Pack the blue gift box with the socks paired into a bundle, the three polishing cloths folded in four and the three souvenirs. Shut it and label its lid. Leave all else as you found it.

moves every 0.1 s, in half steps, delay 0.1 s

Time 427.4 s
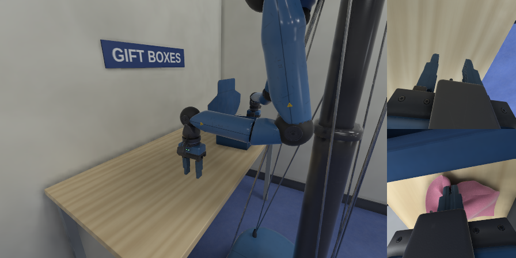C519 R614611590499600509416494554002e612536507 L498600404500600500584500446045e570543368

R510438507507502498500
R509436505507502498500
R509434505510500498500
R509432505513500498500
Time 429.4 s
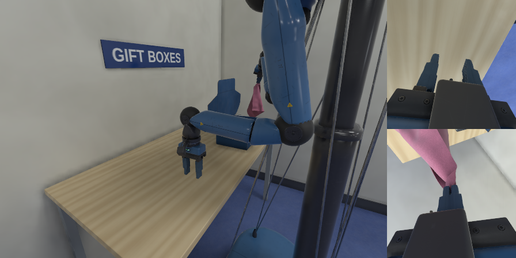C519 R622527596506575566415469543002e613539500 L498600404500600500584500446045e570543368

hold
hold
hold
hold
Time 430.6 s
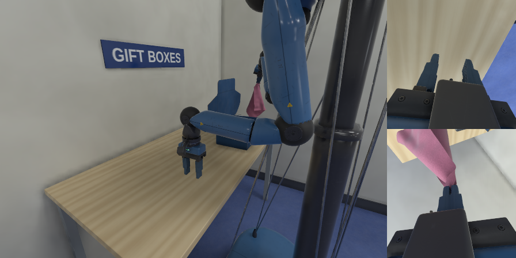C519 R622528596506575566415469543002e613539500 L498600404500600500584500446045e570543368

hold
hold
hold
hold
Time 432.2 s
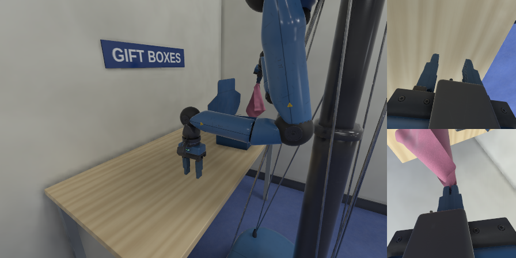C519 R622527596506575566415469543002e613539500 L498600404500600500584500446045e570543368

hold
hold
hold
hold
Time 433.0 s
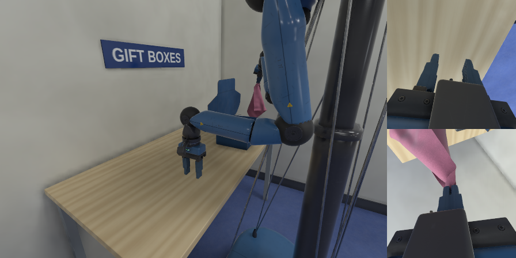C519 R622527596506575566415469543002e613539500 L498600404500600500584500446045e570543368

hold
hold
hold
hold
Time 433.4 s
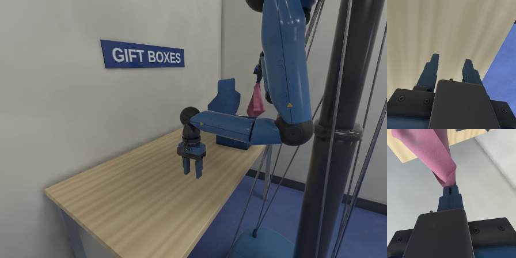C519 R622527596506575566415469543002e613539500 L498600404500600500584500446045e570543368

hold
hold
hold
hold
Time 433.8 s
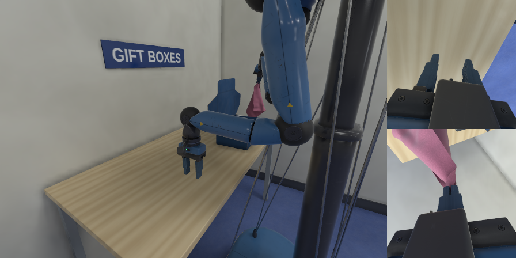C519 R622527596506575566415469543002e613539500 L498600404500600500584500446045e570543368

hold
hold
hold
hold
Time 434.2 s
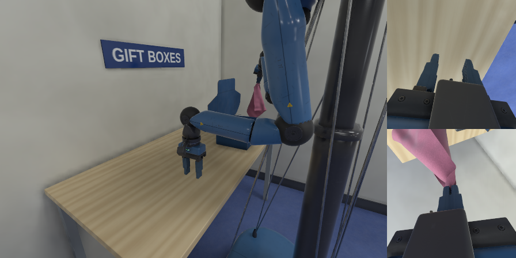C519 R622527596506575566415469543002e613539500 L498600404500600500584500446045e570543368

hold
hold
R499472501508500500500
R497442503517500500500
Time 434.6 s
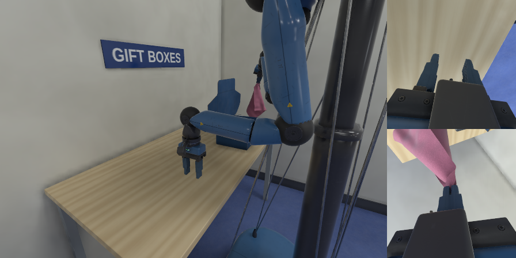C519 R622527596506574567415469542002e613539500 L498600404500600500584500446045e570543368

R496428502520500500500
R496424502518498501500
R494416503520498502500
R496412504521500501500
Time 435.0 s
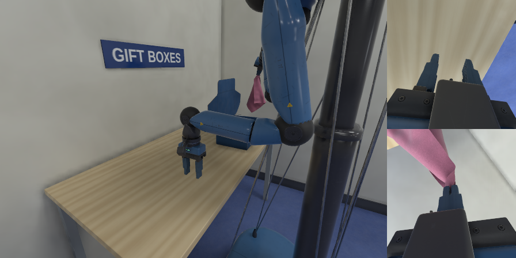C519 R621511596505564577415463537002e614538503 L498600404500600500584500446045e570543368

R494410503520500500500
R496408502518498501500
R496408502518498501500
R494406503520500500500
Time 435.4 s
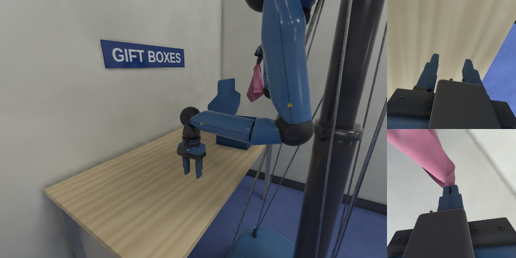C519 R620491597505551586415457530002e614534512 L498600404500600500584500446045e570543368

R493406502520500500500
R493408502518500501500
R492412500518500501500
R492416500520498500500
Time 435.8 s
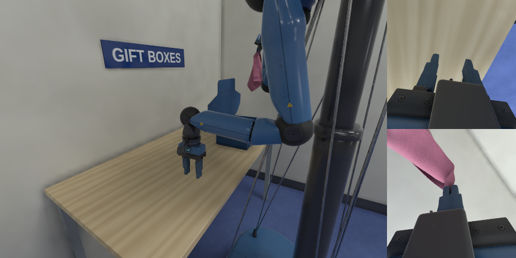C519 R618470597505539592415453524002e614526523 L498600404500600500584500446045e570543368

R492420500521498501500
R492424500521500501500
R490432499520500500500
R487440499518498501500
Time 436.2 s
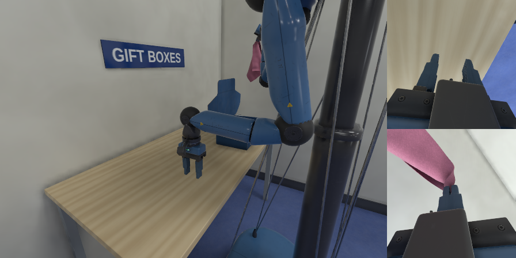C519 R616453598504524597415450516002e614519531 L498600404500600500584500446045e570543368

R480448500514494505500
R473450499510488507500
R463452498509486508500
R453454497509486508500
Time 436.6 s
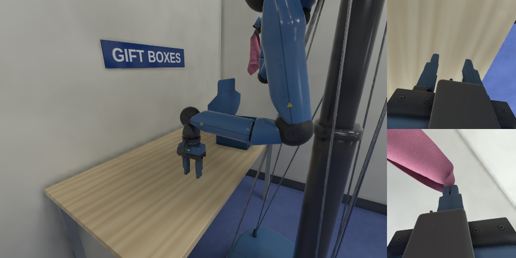C519 R611442597497515599416446506002e613514536 L498600404500600500584500446045e570543368

R440454496507486510500
R432456496507486510500
R426458493509486508500
R422460492510486510500
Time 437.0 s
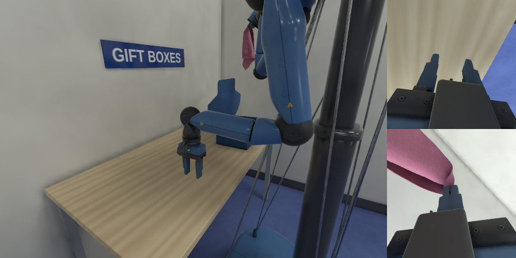C519 R598432597486508599420440494002e607508541 L498600404500600500584500446045e570543368

R421464491509486511500
R422468489507486510500
R422472486507486510500
R425478483509486508500
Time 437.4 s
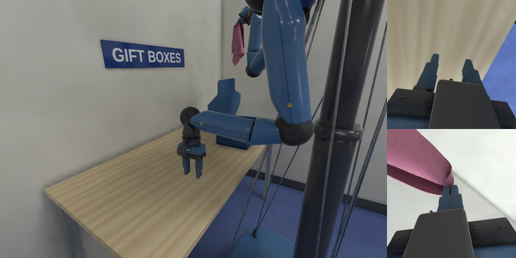C519 R582425595477501597425436483002e596504542 L498600404500600500584500446045e570543368

R427482481509486508500
R432488479507486510500
R436496475500484508500
R437502470495482509500
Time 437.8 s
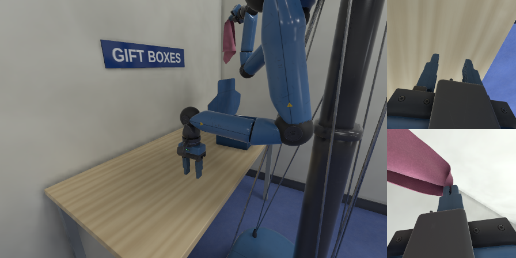C519 R564421591466494594433432471002e585505538 L498600404500600500584500446045e570543368

R434504468492482506500
R431506465492482506500
R428508462490482507500
R427512458490482507500
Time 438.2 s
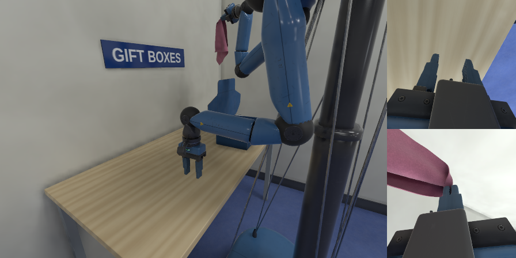C519 R550423584454497589441426467002e576504535 L498600404500600500584500446045e570543368

R427512455490482507500
R427514452492482506500
R429514449492482506500
R432516449490482507500
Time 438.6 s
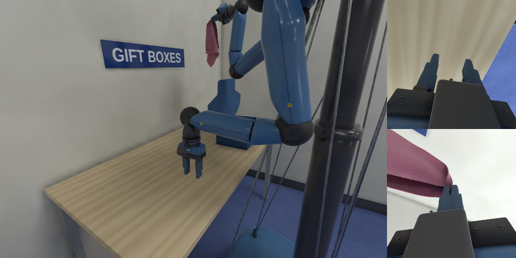C519 R533426574442501582449421465002e567505529 L498600404500600500584500446045e570543368

R435518446490482507500
R436518445490480507500
R439516442490480507500
R446518441492482506500
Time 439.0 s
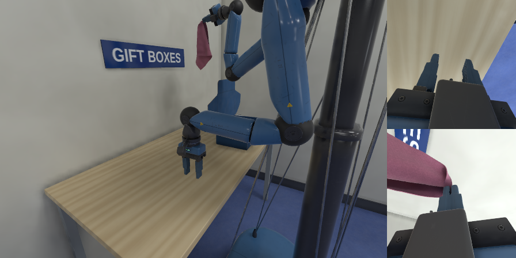C519 R519429562431503573459416464002e560507521 L498600404500600500584500446045e570543368

R452520438492482506500
R459518442492484506500
R476510464496490504500
R494504489499496501500
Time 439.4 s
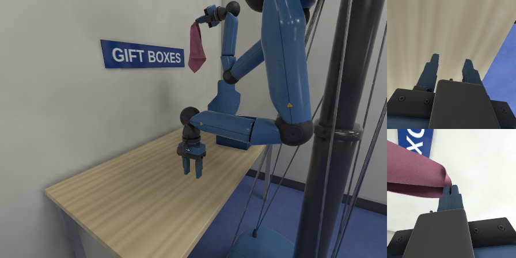C519 R509433550424504564466412465002e555511512 L498600404500600500584500446045e570543368

hold
hold
hold
hold
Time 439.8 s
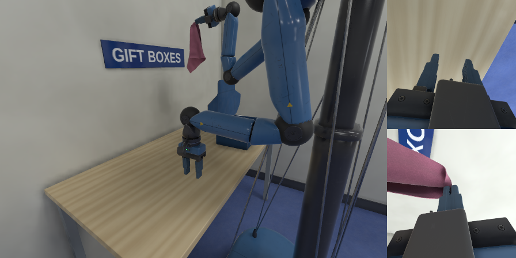C519 R509434549422504563468412465002e555512511 L498600404500600500584500446045e570543368

R499498499
hold
R500500497
R488508478494496500500
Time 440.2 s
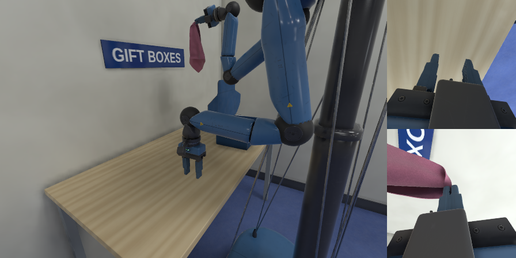C519 R508434549422504563468412465002e555511511 L498600404500600500584500446045e570543368

R473520453489490497500
R467530436487486496500
R466534432486486498500
R466538432484486496500
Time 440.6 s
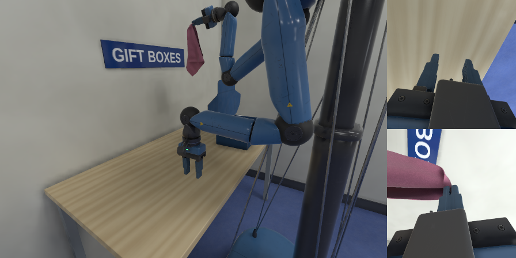C519 R503439538418510556469410470002e552512506 L498600404500600500584500446045e570543368

R467542433486486495500
R467546433486486498500
R470548433486486498500
R470548433487486496500
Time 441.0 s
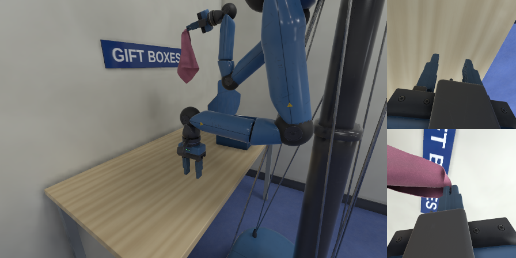C519 R496447525414517547469408476002e551517496 L498600404500600500584500446045e570543368

R470550433487486496500
R470552433484486496500
R473554433484486496500
R474554434486486498500
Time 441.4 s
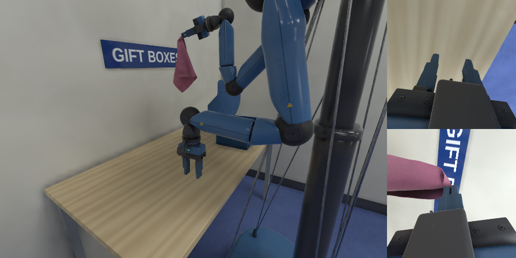C519 R488460509409524535469406484002e554523486 L498600404500600500584500446045e570543368

R474554437486484498500
R476554438486484495500
R477554440486486495500
R482556441488490492500
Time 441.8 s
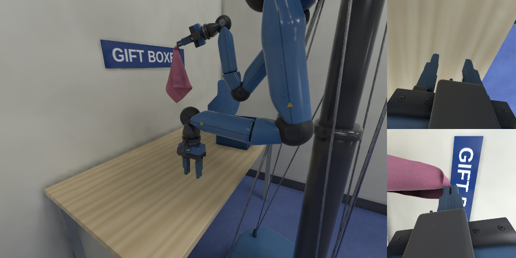C519 R483472495407530521467406490002e560530478 L498600404500600500584500446045e570543368

R484558441490492488500
R489560439490494485500
R494566436490494482500
R497570434490494482500
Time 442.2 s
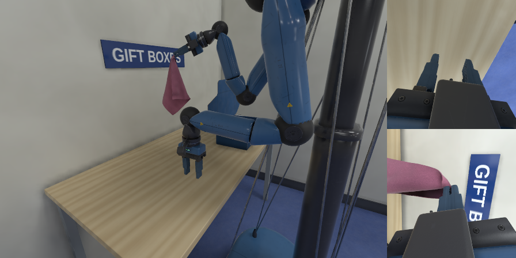C519 R480485482410540514459409496002e565534471 L498600404500600500584500446045e570543368

R500572434491494483500
R501572435491492483500
R504572435491492483500
R507572435490494482500
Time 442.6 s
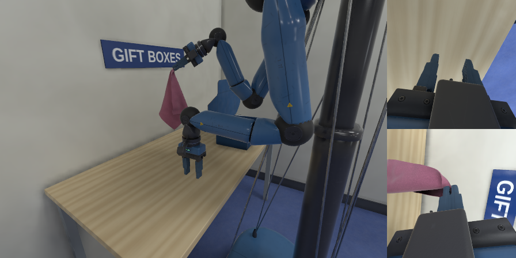C519 R479501467415553506447415500002e572537466 L498600404500600500584500446045e570543368

R508570436490494482500
R508568439490494485500
R509564445490494485500
R510558449490494482500
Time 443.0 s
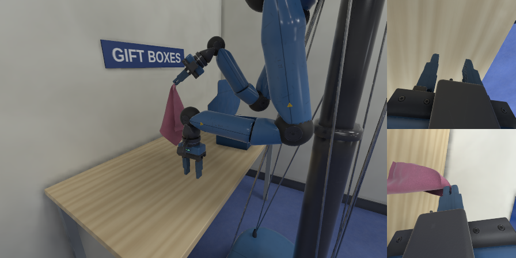C519 R481517453422563498437422504002e578540462 L498600404500600500584500446045e570543368

R509552453490494482500
R507546460491494483500
R508538466491492483500
R504522479494494489500
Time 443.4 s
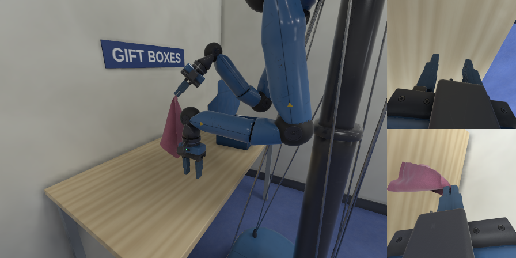C519 R483528443432572490427432506002e580540461 L498600404500600500584500446045e570543368

R501506493497498494500
R501500499499500499500
hold
hold
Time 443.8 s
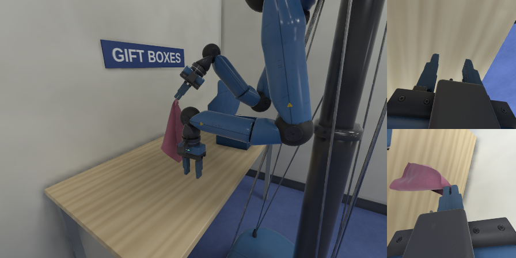C519 R483530441434574487425435506002e579540460 L498600404500600500584500446045e570543368

hold
hold
hold
hold
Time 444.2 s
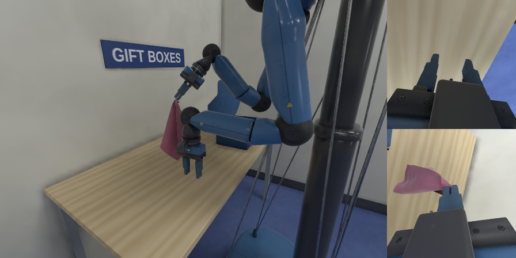C519 R483530441434574487425435506002e579540460 L498600404500600500584500446045e570543368

hold
hold
hold
hold
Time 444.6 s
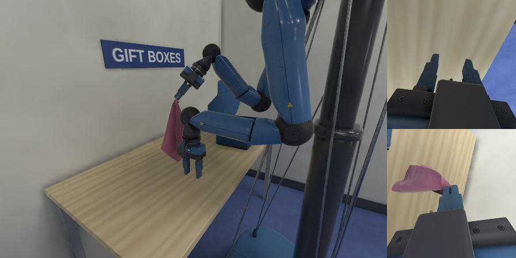C519 R483530442434574487425435506002e579540460 L498600404500600500584500446045e570543368

hold
hold
hold
hold
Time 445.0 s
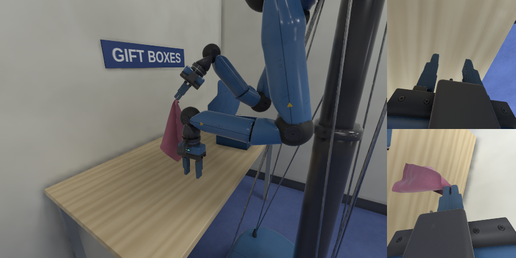C519 R483530442434574487425435506002e579540460 L498600404500600500584500446045e570543368

hold
hold
hold
hold
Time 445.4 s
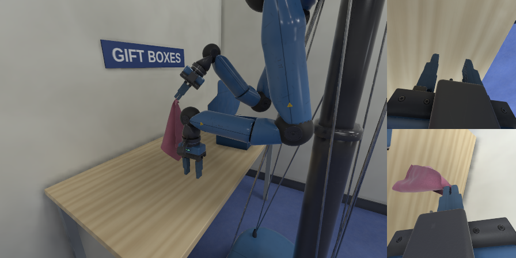C519 R483530442434574487425435506002e579540460 L498600404500600500584500446045e570543368

hold
hold
hold
hold
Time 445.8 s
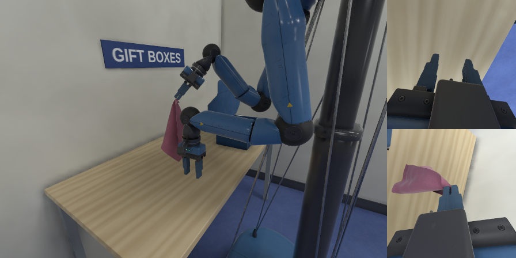C519 R483530442434574487425435506002e579540460 L498600404500600500584500446045e570543368

hold
hold
hold
hold
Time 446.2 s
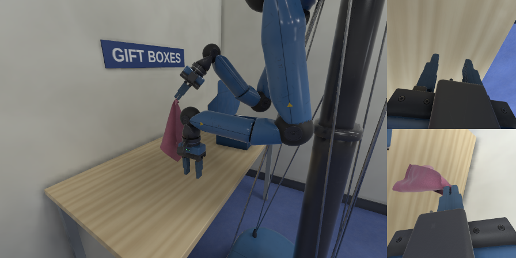C519 R483530442434574487425435506002e579540460 L498600404500600500584500446045e570543368

hold
hold
hold
hold
